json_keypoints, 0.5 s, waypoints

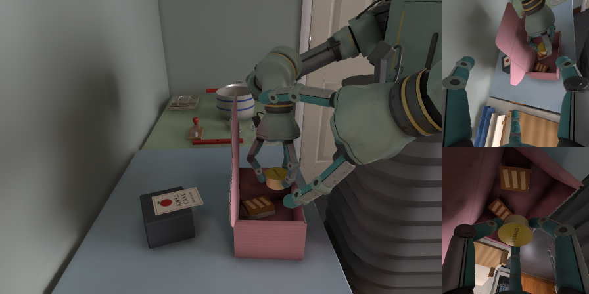R 366 30 141, 1 21 -98, -100 8 1, 50, tips 0 -33 146, 30 17 146, -28 16 146. L 367 232 321, 48 -67 -56, -86 -50 -14, 142, tips 0 82 147, 71 -41 147, -71 -41 147. Base. Camera 466 610 509, 4 -90 -44, -100 -2 -5
{"right": {"points": [364.9, 5.2, 258.5, 401.3, 27.6, 141.0, 331.3, 33.1, 141.3], "thumb": [0.0, -33.1, 146.4], "index": [29.6, 16.8, 146.1], "middle": [-27.9, 16.1, 146.4]}, "left": {"points": [309.4, 312.6, 388.3, 298.1, 191.5, 309.7, 436.9, 271.9, 333.1], "thumb": [0.0, 82.0, 146.6], "index": [71.1, -41.0, 146.5], "middle": [-71.1, -41.1, 146.5]}, "base": [0.0, 0.0, 0.000]}

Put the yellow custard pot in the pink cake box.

{"right": {"points": [368.9, 5.8, 194.8, 396.6, 30.3, 77.2, 341.0, 31.5, 77.6], "thumb": [0.0, -29.8, 145.9], "index": [25.3, 14.5, 145.3], "middle": [-24.8, 14.1, 145.4]}, "left": {"points": [309.2, 312.4, 388.4, 297.9, 191.4, 309.6, 436.8, 271.7, 333.2]}, "base": [0.1, 0.0, 0.000]}
